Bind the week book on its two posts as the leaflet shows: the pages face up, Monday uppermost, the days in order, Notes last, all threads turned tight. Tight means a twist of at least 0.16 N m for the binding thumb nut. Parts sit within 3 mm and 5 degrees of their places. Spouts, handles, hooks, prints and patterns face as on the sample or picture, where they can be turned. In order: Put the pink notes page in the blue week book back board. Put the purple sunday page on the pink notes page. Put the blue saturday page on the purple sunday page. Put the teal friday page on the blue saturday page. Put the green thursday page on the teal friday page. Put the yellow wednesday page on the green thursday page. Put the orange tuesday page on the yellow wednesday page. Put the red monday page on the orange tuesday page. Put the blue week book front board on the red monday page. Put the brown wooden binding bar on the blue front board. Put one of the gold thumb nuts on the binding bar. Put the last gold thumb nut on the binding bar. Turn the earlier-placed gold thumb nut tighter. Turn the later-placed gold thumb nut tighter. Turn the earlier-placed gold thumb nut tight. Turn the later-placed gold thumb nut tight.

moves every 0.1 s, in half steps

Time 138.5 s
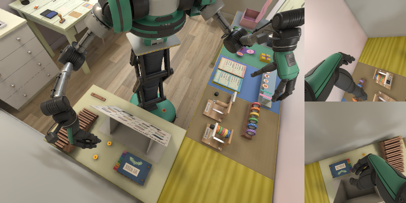C561 R448660287576564489437571470015t515532625i521562625m504561625r488562622l472565609e410638380 L610613329500600500461500592096t515512623i521394624m504394625r487393622l472396602e612625408

B491500474
B486500457
B481501443
L495494507 B477501434
B475501429
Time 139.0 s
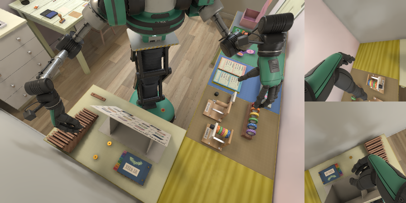C561 R423661305574564478433571480015t515532625i521562625m504561625r488562622l472565609e401638404 L590613321500600500476500597096t515512623i521394624m504394625r487393622l472396602e604625400

B475501430
B477501436
B481501446
B487501461
B493501478
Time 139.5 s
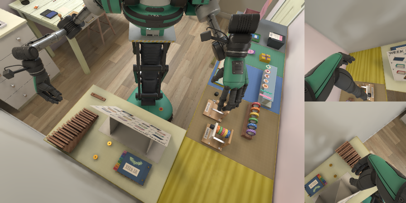C561 R396660336568563463430571494015t515532625i521562625m504561625r488562622l472565609e394638438 L562613319500600500496500600096t515512623i521394624m504394625r487393622l472396602e592625392

hold
hold
hold
hold
hold
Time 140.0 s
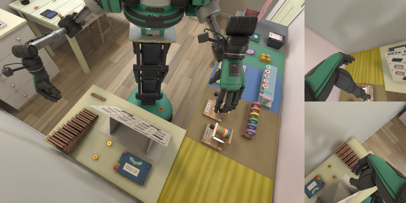C561 R394660338567564462430571496015t515532625i521562625m504561625r488562622l472565609e394638439 L560613317500600500498500600096t515512623i521394624m504394625r487393622l472396602e591625391

hold
hold
hold
hold
Rt500499500i500502501
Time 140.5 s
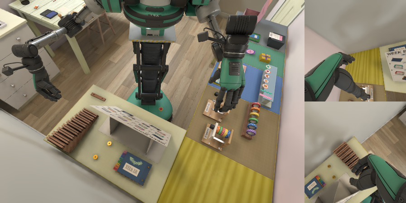C561 R394660339567564462430571496015t515532625i521562625m504561625r488562622l472565609e394638440 L560613318500600500498500600096t515512623i521394624m504394625r487393622l472396602e591625391

Rt500490502i499513503m500494496r500496497l501499500
Rt500474502i497528502m501482476r502482484l504488494
Rt500463499i495537498m501482460r502476464l507475478
Rt501466496i495530495m502490461r502482455l506477462
Ri497517496m501499476r500495463l502489461
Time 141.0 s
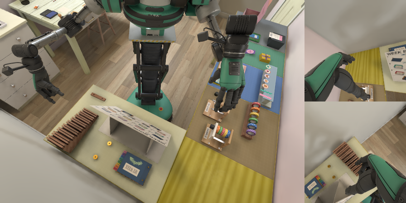C561 R394660339567564462430571495058t515498625i517599626m506542587r489538587l479540587e394638440 L560613318500600500498500600096t515512623i521394624m504394625r487393622l472396602e591625391

Rm500500490r500503481l500499476
Rm500500495r500503493l500501488
Rm500501496r500501497
hold
hold
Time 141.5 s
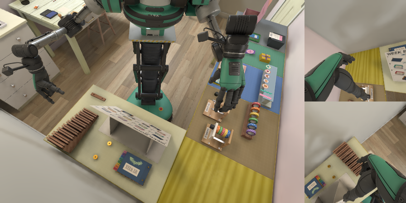C561 R394660339567564462430571495071t516488623i516606624m506543575r490540567l478539561e394638440 L560613318500600500498500600096t515512623i521394624m504394625r487393622l472396602e591625391

hold
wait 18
R503508505499496504500t500510502i500497501
R507520511500490508500t499515502i499491502
R515538519500482515500t500516498i500489501
R519550527500476521500t500513493i500488501
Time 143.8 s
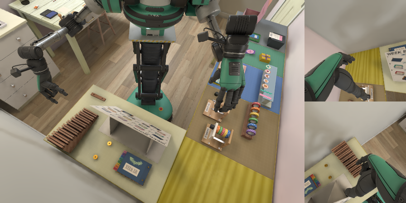C561 R396666342565568467425566489050t515504623i515595625m506544574r490540566l478539560e394638442 L560613318500600500498500600096t515512623i521394624m504394625r487393622l472396602e591625391

R522560532499472525500t500511486i500489494
R523562534498470527500t501510485i500488487
R524564537498470527500t501510489i501488483
R524562537498470527500t500505495i501490488
R524562539499470525500i500497494
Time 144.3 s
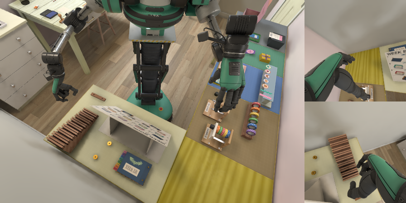C561 R401681350555581481418549469027t516518607i516577609m506544574r490540566l478539560e395640453 L560613318500600500498500600096t515512623i521394624m504394625r487393622l472396602e591625391

R524560539499470525500t500502499i500497498
R523560541499470525500t500501499l500500499
R523562541499468525500t501505499i501494499m500500499r500500499l500500498e500490540
R522562543499468525500t500501500i500499500m500499500r501500500l500500499e498488539
R522560544499468525500t501505499i501495499m500500498r500500498l501500499e501490538
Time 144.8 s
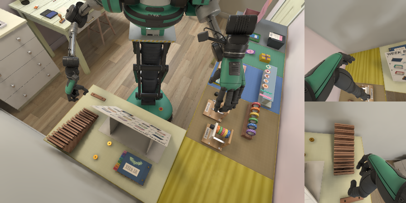C561 R406699362538592494422528444022t516521606i517573607m506543574r490540565l478539559e395639463 L560613318500600500498500600096t515512623i521394624m504394625r487393622l472396602e591625391

R523560547499470525500t500499501i500501501m500500501r500500501l501500501e503492537
R523558547497468524500t500499500
R523558549497468524500
R523558549497468522500
R520556550499468523500
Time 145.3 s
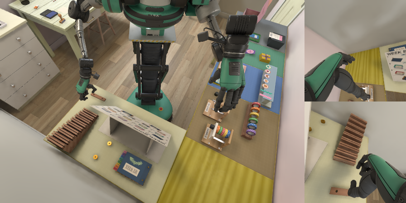C561 R411713374520598500435513425022t516521606i517573608m506544574r490540566l479539560e397637472 L560613318500600500498500600096t515512623i521394624m504394625r487393622l472396602e591625391

R518556550497468522500
R518558550497470522500
R517560547498472520500
R512552535498480514500e516510515
R506542521498488508500e513510506
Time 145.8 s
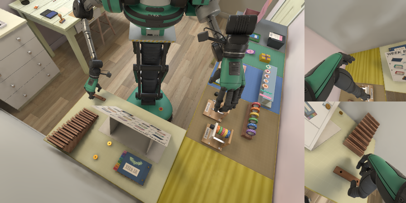C561 R415729386501600500456501410022t516521606i517573608m506544574r490540566l479539560e401638479 L560613318500600500498500600096t515512623i521394624m504394625r487393622l472396602e591625391

R502524507499496504500
hold
hold
hold
R501508498
R499516496
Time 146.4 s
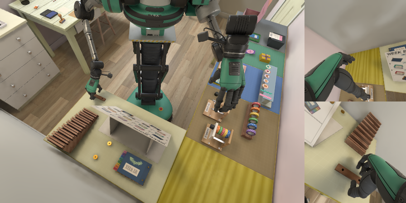C561 R415731386500600500457500410022t516521606i517573608m506544574r490540566l479539560e403640479 L560613318500600500498500600096t515512623i521394624m504394625r487393622l472396602e591625391

R501522496
R501522496
R501522498
R500520500
hold
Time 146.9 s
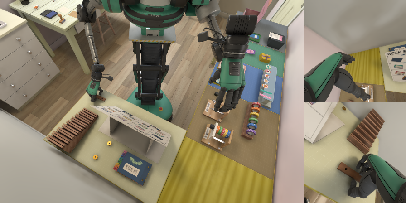C561 R415736385500600500457500410022t516521606i517573608m506544574r490540566l479539560e405643478 L560613318500600500498500600096t515512623i521394624m504394625r487393622l472396602e591625391

R499504502
hold
hold
Rt501505500i500495500
Rt501511500i501489500
Rt501511500i501488500
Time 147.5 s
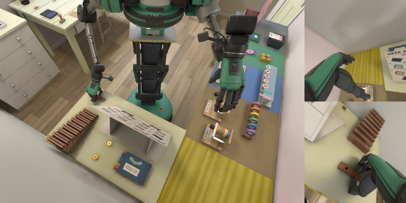C561 R415737385500600500457500410016t517525606i517569607m506544574r490540566l479539560e406644478 L560613318500600500498500600096t515512623i521394624m504394625r487393622l472396602e591625391

Rt500508500i501490500
Rt500502500i500500501
Rt500495499i501499499m500500499r500500499l500500499
Rt500497498i501496497m500500497r500500497l500500497
Rt500500498i501494497
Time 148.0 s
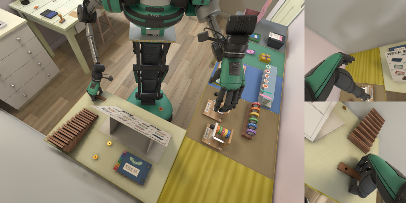C561 R415737386500600500457500410011t517527606i518563607m506544573r490540565l479539559e406644478 L560613318500600500498500600096t515512623i521394624m504394625r487393622l472396602e591625391

Rm500500497r500500497
Rt500505499i500495499m500500497r500500497l501501497
Rm500500497
Rt500505498i501493498m500500497r500500497
Rt500504498m500500497r500500497l500500498
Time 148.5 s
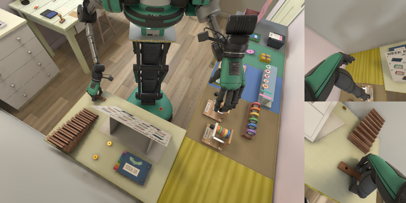C561 R415737385500600500457500410009t518529606i518562608m506544568r490540560l479540555e406644478 L560613318500600500498500600096t515512623i521394624m504394625r487393622l472396602e591625391

R498494499m500500497l500500498
R498484499m500500497r500501497l500500498
R498470493502498501500
R494458486502496501500m500501498l500501498
R483452466504492499500
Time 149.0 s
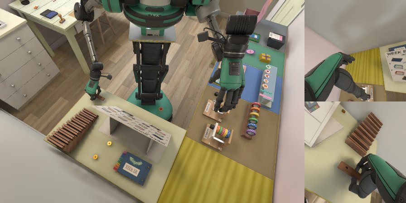C561 R414732384500600501458501409009t518530607i518562608m506544564r490541557l479540552e403641477 L560613318500600500498500600096t515512623i521394624m504394625r487393622l472396602e591625391

R472448443508486496500t499503498m500501498r500501499
R461444423509482497500e429448417
R454442419509480497500e434438410
R450440419508480494500r499502499l500501500
R448436423506478494500
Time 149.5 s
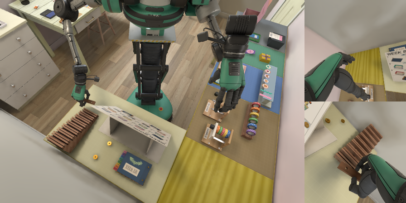C561 R403716365502600509474509404009t517530607i518562608m506545562r490543556l478542551e387628459 L560613318500600500498500600096t515512623i521394624m504394625r487393622l472396602e591625391

R447434427504478495500
R445430433500476494500
R446430439498478493500
R448430446495478494500
R457442457495482496500
